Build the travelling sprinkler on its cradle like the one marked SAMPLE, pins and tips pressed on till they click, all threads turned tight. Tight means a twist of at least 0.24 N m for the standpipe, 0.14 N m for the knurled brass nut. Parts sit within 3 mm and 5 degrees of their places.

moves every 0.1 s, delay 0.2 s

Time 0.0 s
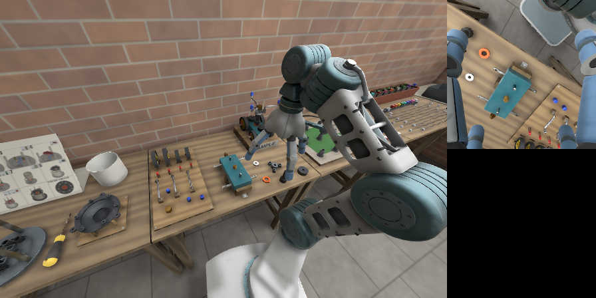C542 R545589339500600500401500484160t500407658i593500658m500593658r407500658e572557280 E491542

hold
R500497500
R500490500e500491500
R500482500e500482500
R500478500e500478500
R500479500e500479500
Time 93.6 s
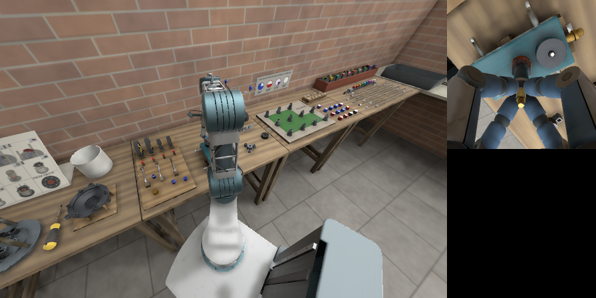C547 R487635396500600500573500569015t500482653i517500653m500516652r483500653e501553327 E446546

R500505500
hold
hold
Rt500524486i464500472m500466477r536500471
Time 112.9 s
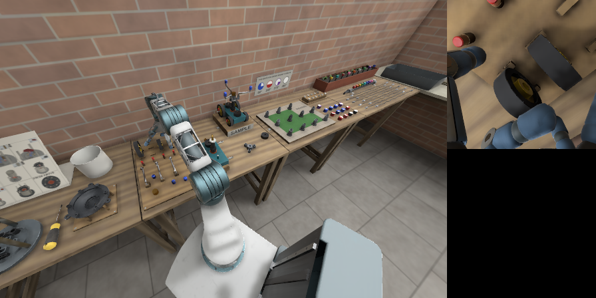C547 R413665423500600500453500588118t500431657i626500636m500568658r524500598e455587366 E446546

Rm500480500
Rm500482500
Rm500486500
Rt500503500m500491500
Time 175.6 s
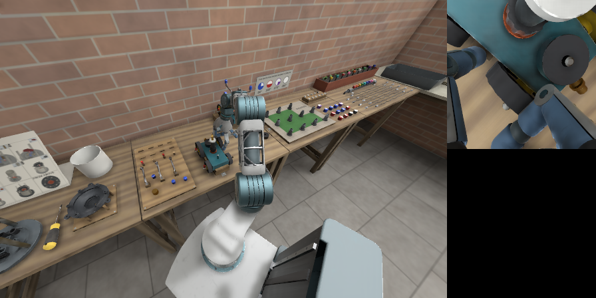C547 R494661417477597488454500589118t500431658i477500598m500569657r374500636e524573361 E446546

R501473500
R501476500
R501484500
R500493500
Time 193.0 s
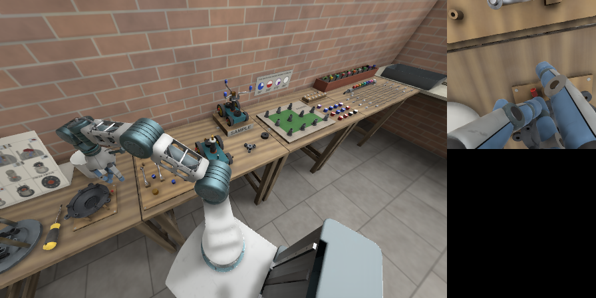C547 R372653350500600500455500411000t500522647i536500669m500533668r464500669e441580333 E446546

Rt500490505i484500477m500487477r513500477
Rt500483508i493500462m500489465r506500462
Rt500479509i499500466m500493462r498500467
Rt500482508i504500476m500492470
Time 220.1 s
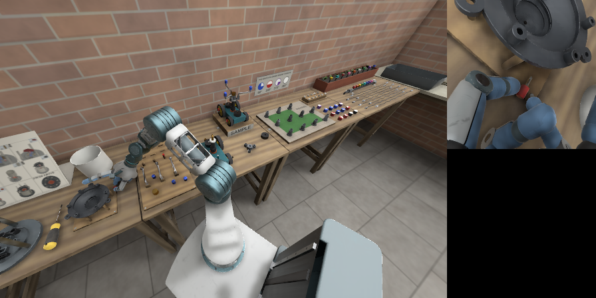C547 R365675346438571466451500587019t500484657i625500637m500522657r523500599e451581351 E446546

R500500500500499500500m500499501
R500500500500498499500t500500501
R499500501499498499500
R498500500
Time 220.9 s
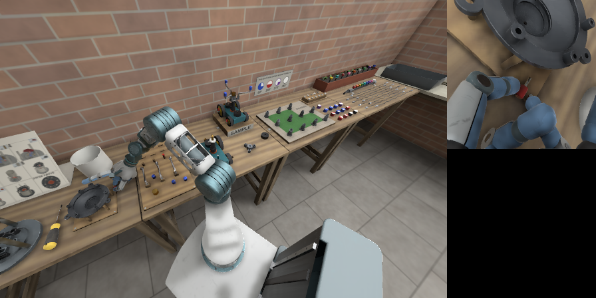C547 R364674346439571464449500586018t500484658i625500637m500521658r523500599e451581352 E446546

R499500500m500502499
Rt500500499m500499500
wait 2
Rt500504500m500491500
Rm500491500
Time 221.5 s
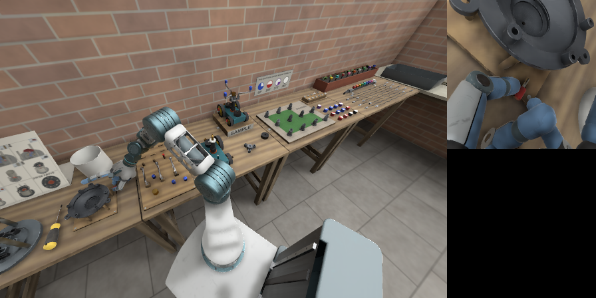C547 R363675346439571464449500586020t500484657i625500637m500523657r523500599e450582352 E446546

Rm500491500
Rm500494500
hold
Rt500501500m500495500
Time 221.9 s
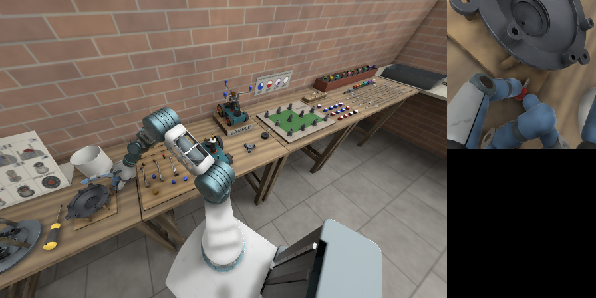C547 R363675346439571464449500586008t500488657i625500637m500515657r523500599e450582352 E446546

Rt500502500m500494499
Rt500503500m500493498
Rt500504500m500492497
Rt500505499m500493496
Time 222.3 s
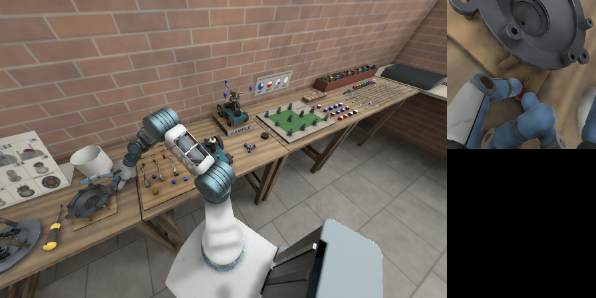C547 R363674346439571464449500586006t500487658i625500637m500512658r523500599e450582352 E446546

Rt500505497m500493495
hold
hold
hold
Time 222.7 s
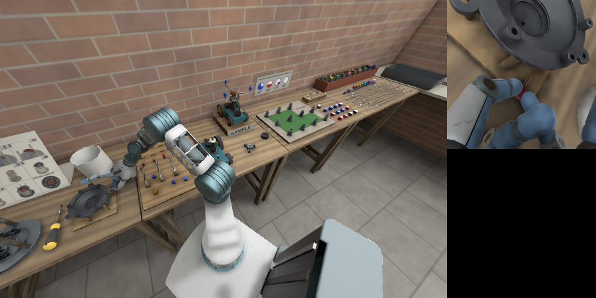C547 R363674346439571464449500586004t500488659i625500637m500512658r523500599e450582352 E446546

R500499500
hold
R500498500
R500498500
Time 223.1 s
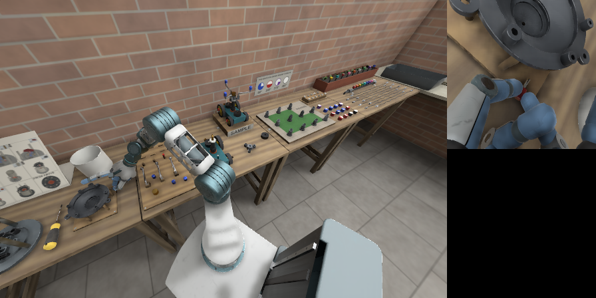C547 R363674346439571464449500586004t500488658i625500637m500512657r523500599e450582352 E446546

hold
hold
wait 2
R503495502
R505490503
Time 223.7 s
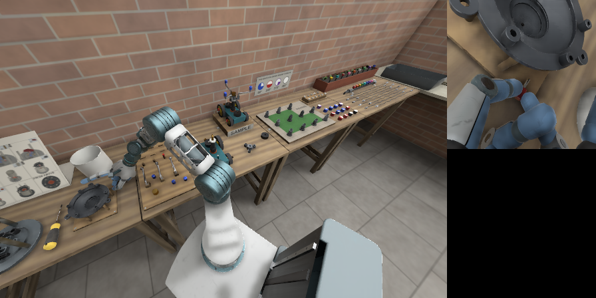C547 R363674346439571464449500586004t500488658i625500637m500512657r523500599e450581352 E446546

R507484503
R506479503
R505480503
R504484502
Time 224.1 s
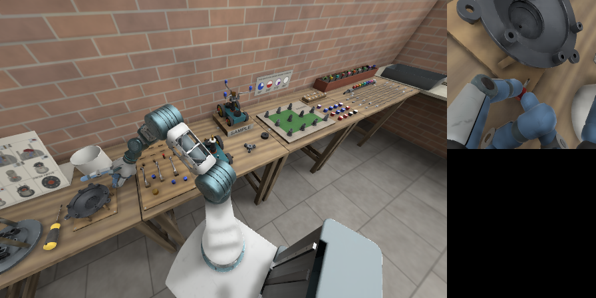C547 R366669347439571464449500586004t500488658i625500637m500512657r523500599e453579352 E446546

R502491501
hold
hold
hold
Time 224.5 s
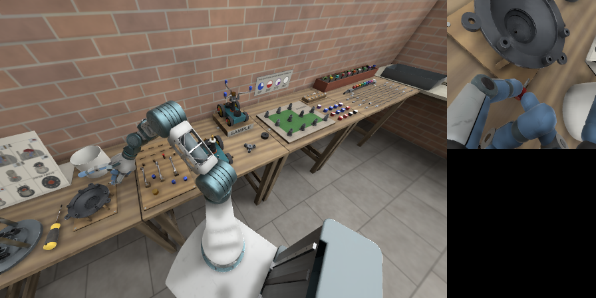C547 R367663348439571464449500586004t500488658i625500637m500512657r523500599e456575351 E446546

Rt500500499i494500505m500499500
Ri482500513
Ri480500514
Rt500502499i479500513m500497499
Rt500503499i478500511m500496499
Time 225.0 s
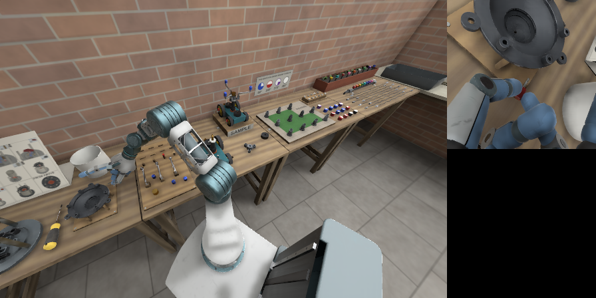C547 R367663348439571464449500586006t500487658i619500641m500513658r523500599e456575351 E446546

Ri478500510m500495498
Rt500504499i477500508m500494497
Ri477500506
Rt500504499i477500505m500493496
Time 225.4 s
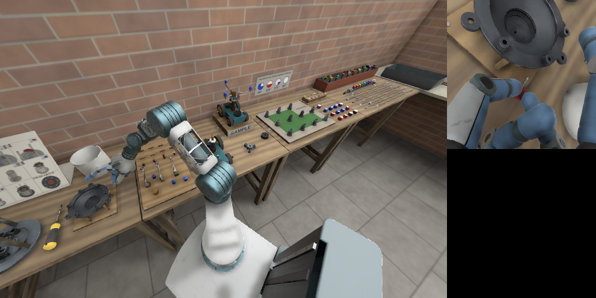C547 R367663348439571464449500586005t500488657i593500656m500512658r523500599e456575351 E446546

Rt500500501i476500503m500500499
Rt500498501i476500501m500503501
Ri481500500
Rt500488500i504500497m500510501
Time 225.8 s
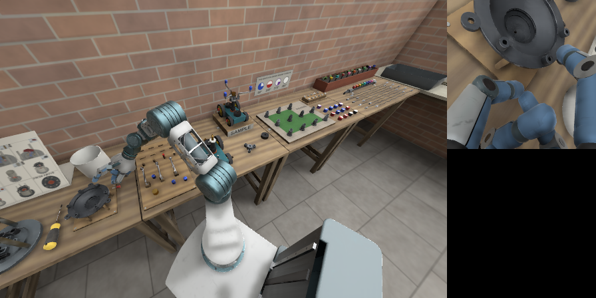C547 R367663348439571464449500586000t500491657i567500663m500508656r523500599e456575351 E446546

Ri489500498m500510500
Ri489500498m500510501
Rt500496500i484500497
Ri489500497
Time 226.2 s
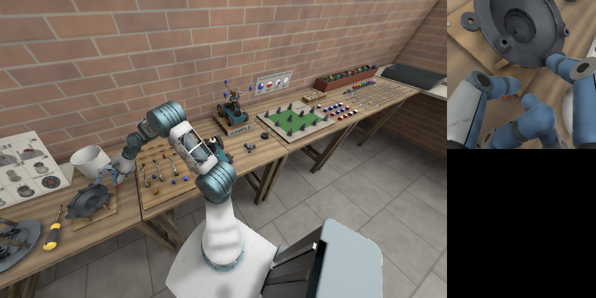C547 R367663348439571464449500586015t500482658i555500662m500516657r523500599e456575351 E446546

Ri492500497
Ri495500497m500501500
hold
hold
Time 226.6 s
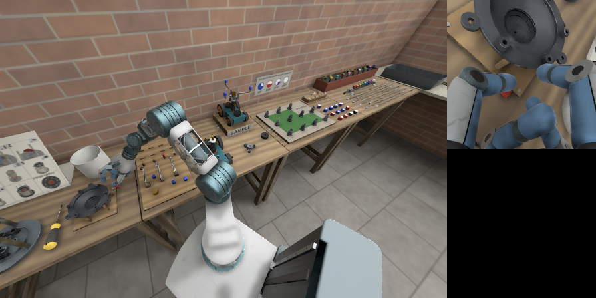C547 R367663348439571464449500586024t500478658i538500659m500521658r523500599e456575351 E446546

Ri499500500
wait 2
Ri517500501
Ri522500503
Ri522500502
Ri523500500
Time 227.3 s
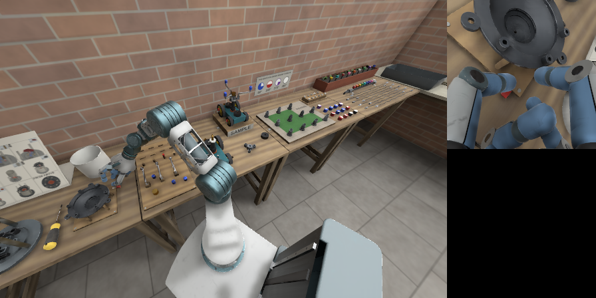C547 R367663348439571464449500586025t500478658i537500658m500522658r523500599e456575351 E446546

Ri523500499
Ri523500497
Ri523500496
Ri523500494
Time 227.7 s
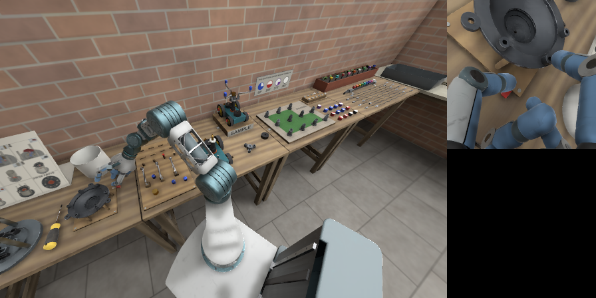C547 R367663348439571464449500586025t500478658i565500660m500522658r523500599e456575351 E446546

Ri522500492
Ri522500491
Ri518500492
Ri513500494
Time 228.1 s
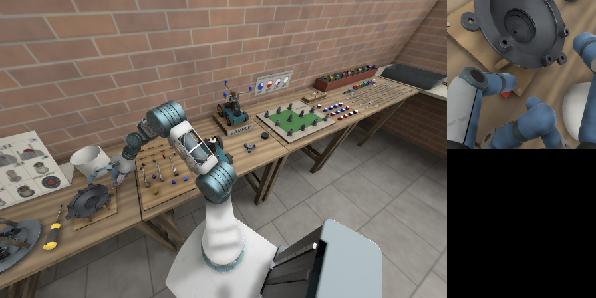C547 R367663348439571464449500586025t500478658i592500654m500522658r523500599e456575351 E446546

R500501500i510500495
R500503500502501498500i509500495
R500507499503502495500i508500495
R499512497505503491500i508500495
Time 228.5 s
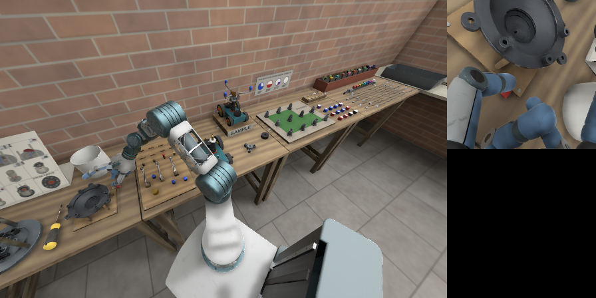C547 R367663348439571464449500586025t500478658i611500646m500522658r523500599e456575351 E446546

R499517497506505488500i507500495
R499514498505504490500i506500496
R500509499504503493500i506500496
hold
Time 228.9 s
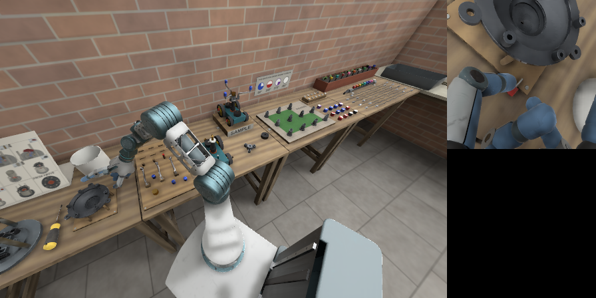C547 R367669348446579471453500588025t500478658i620500640m500522658r523500599e453574346 E446546

Ri502500498
hold
hold
R499504500500499500500
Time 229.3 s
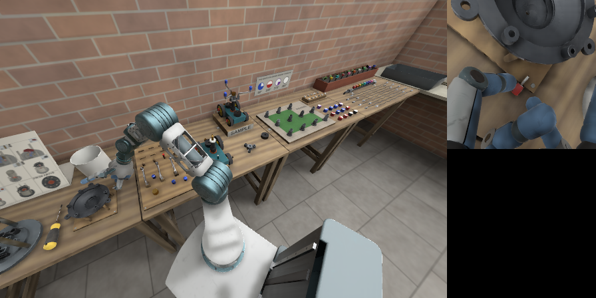C547 R367671348451583476456500590025t500478658i626500636m500522658r523500599e451573344 E446546

R499507500500498500500
R498509501500497500500
R498509501501497500500
R498508501
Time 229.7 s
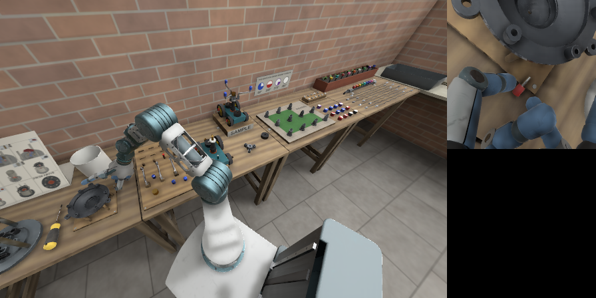C547 R367673348451584475455500589025t500478658i626500636m500522658r523500599e450574345 E446546

R499505500500499500500
R500503500
R500502500
hold
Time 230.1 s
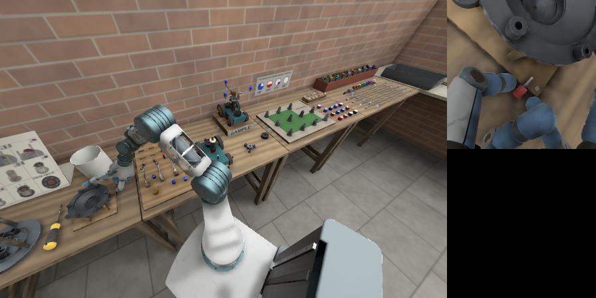C547 R366676348452584474452500588025t500478658i626500636m500522658r523500599e448576346 E446546

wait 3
R499500500
Rt500501500
R500500500
hold
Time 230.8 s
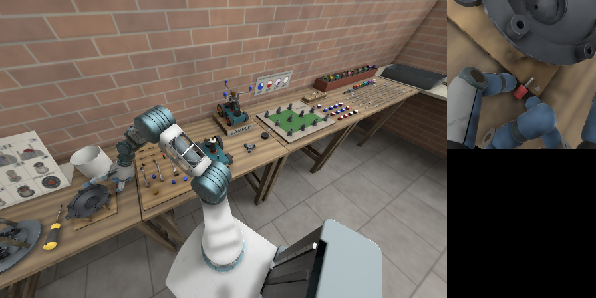C547 R366676348452584474452500587025t500478658i626500636m500522658r523500599e448577346 E446546

R500499500t500499500
Rt500499500
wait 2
Rt500511500m500491500
hold
Rt500509500m500491500
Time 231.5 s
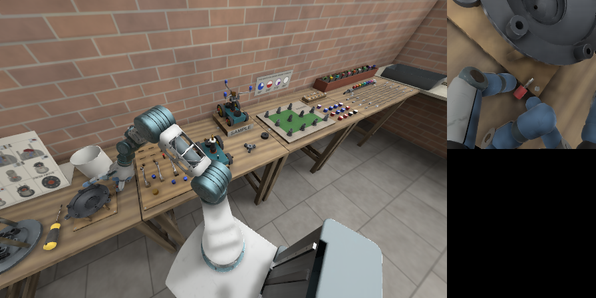C547 R366676348452584474452500587025t500478658i626500636m500522658r523500599e448577346 E446546

hold
Rm500496500
Rt500502499m500495499
Rt500503498m500493498
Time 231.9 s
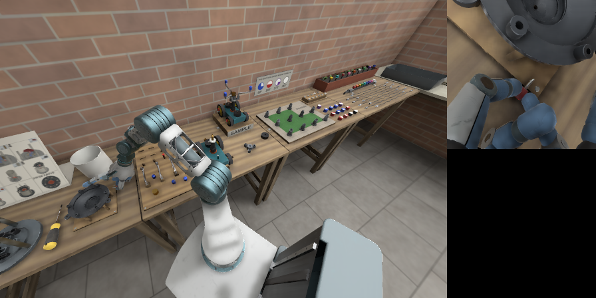C547 R366676348452584474452500587007t500488658i626500636m500514658r523500599e448577346 E446546

Rm500492496
Rt500504497m500492495
Rt500505497m500492494
hold
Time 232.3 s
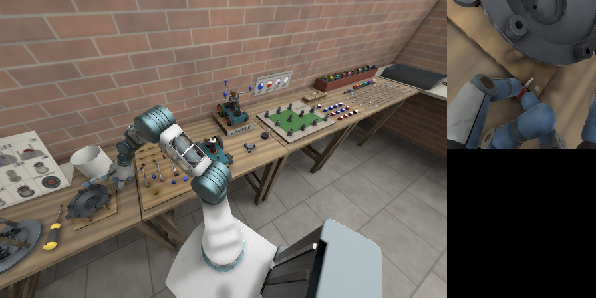C547 R366676348452584474452500587006t500488658i626500636m500512659r523500599e448577346 E446546

hold
R501494501
R503486502
R507475505
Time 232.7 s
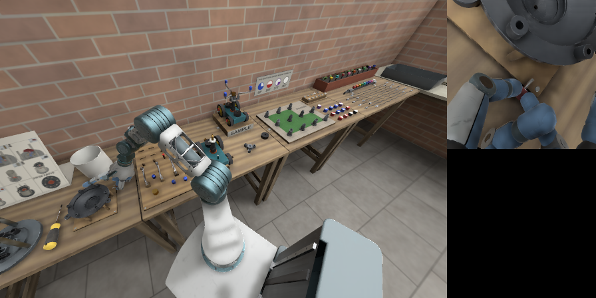C547 R366676348452584474452500587005t500488657i626500636m500512657r523500599e448577346 E446546

R510467508500500499500
R520466516501500496500
R529470525503500494500
R535477533504501494500
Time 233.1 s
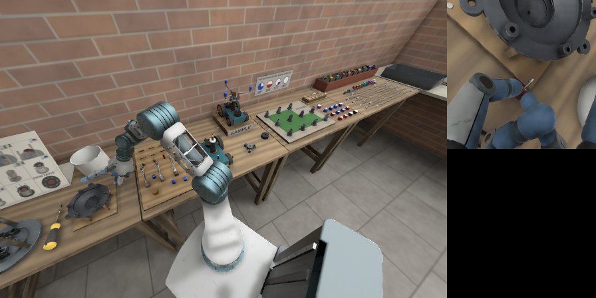C547 R368666350452584474452500588005t500488657i626500636m500512657r523500599e453572345 E446546

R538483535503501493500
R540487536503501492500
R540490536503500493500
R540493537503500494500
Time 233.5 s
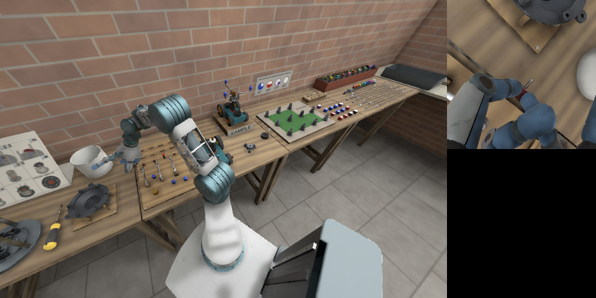C547 R382656362460589478453500588005t500488657i626500636m500512657r523500599e463566346 E446546

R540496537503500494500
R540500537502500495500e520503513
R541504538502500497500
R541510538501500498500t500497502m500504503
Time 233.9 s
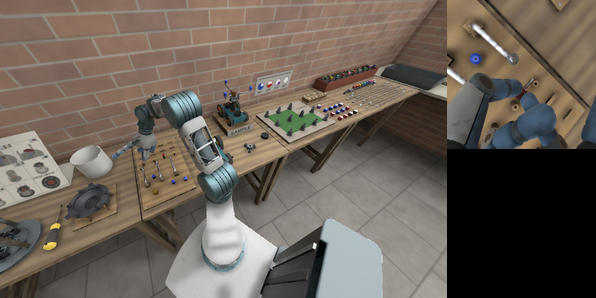C547 R400653378468593483453500588001t500489656i626500636m500510656r523500599e471565349 E446546

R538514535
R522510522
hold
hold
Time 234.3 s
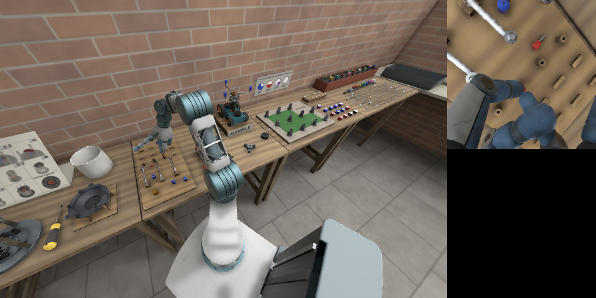C547 R417657394471594484453500588001t500489657i626500636m500509656r523500599e479568357 E446546

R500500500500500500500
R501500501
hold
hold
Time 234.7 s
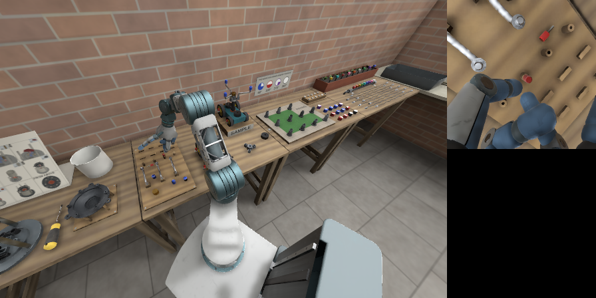C547 R419657396471594484453500588004t500488657i626500636m500511657r523500599e480569358 E446546

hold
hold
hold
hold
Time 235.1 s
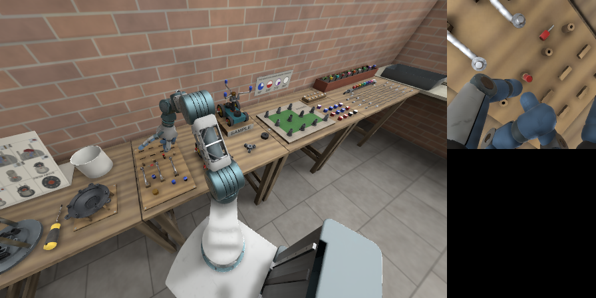C547 R419657396470594484453500588004t500488657i626500636m500511657r523500599e480569358 E446546

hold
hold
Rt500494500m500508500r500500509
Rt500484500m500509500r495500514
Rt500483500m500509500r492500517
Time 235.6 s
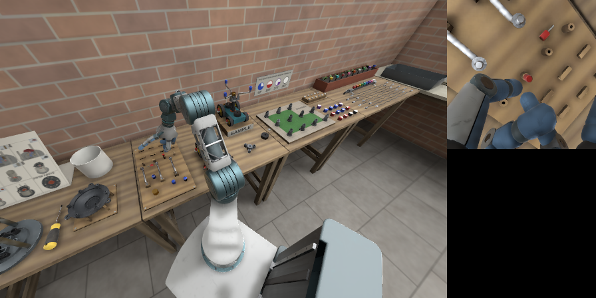C547 R419657396470594484453500588004t500488657i626500636m500511657r523500599e480569358 E446546

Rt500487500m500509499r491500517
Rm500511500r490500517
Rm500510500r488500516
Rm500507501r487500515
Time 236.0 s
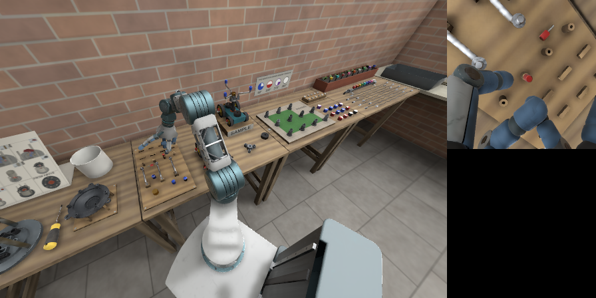C547 R419657396470594484453500588030t500471657i626500636m500521657r517500615e480569358 E446546

Rr486500514
Rr485500514
Rr483500513
Rr482500511
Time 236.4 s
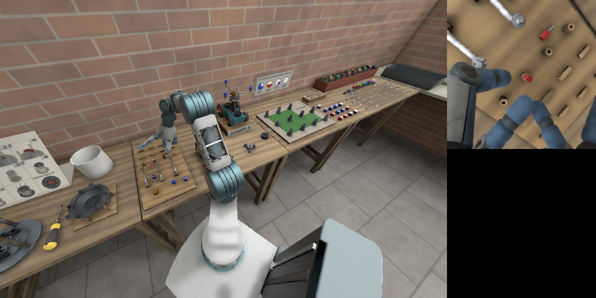C547 R419657396470594484453500588042t500469657i626500636m500530657r504500634e480569358 E446546

Rr481500510
R499500499r481500509
R495500498501500498500r480500508
R490500497503499495500r479500506
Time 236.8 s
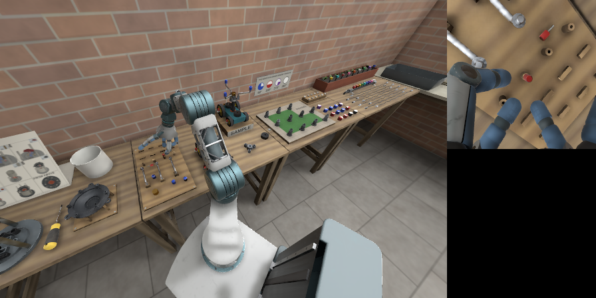C547 R419657396470594484453500588042t500469657i626500636m500530658r484500648e480569358 E446546

R479500493506498491500r479500505
R470500489508497488500r478500503
R464500481508496486500r478500502
R464501474508497486500r477500500
